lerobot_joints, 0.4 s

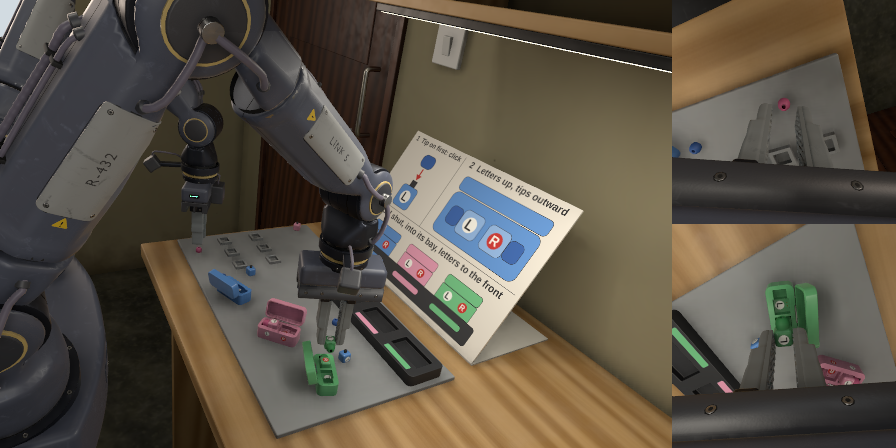R joints -5 29 -1 104 -25 51 -47, 452 -201 90, 0 1 -100, -92 38 1, 15. L joints 2 27 4 121 -36 39 5, 381 210 46, -1 -1 -100, 43 90 -1, 20. Torso joints 439. Base. Camera 131 -673 531, 49 76 -43, 87 -48 13
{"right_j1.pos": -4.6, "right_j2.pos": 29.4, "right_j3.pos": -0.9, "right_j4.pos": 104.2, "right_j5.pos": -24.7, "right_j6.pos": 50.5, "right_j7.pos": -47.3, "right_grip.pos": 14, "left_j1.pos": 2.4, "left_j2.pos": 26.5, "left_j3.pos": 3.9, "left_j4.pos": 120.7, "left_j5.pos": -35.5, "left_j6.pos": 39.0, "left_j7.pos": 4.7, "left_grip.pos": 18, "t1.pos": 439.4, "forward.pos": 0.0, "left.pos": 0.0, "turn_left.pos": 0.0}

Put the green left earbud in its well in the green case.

{"right_j1.pos": -4.5, "right_j2.pos": 30.6, "right_j3.pos": -1.2, "right_j4.pos": 104.7, "right_j5.pos": -26.2, "right_j6.pos": 48.9, "right_j7.pos": -48.1, "right_grip.pos": 9, "left_j1.pos": 2.3, "left_j2.pos": 26.6, "left_j3.pos": 3.9, "left_j4.pos": 120.7, "left_j5.pos": -35.5, "left_j6.pos": 39.0, "left_j7.pos": 4.8, "left_grip.pos": 18, "t1.pos": 439.4, "forward.pos": 0.0, "left.pos": 0.0, "turn_left.pos": 0.0}
